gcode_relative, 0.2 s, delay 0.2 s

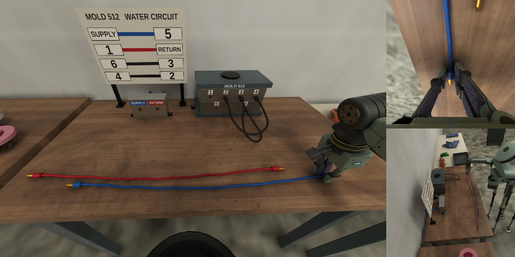R 468 -429 23, 0 -24 -97, 100 0 0, 17. Base. Head -2 40. Camera 241 -3 417, 76 -3 -64, -4 -100 0

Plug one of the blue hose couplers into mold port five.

G91 G1 X5.1 Y13.8 Z19.7 A-0.2 B0.3 C2.4 S0.0
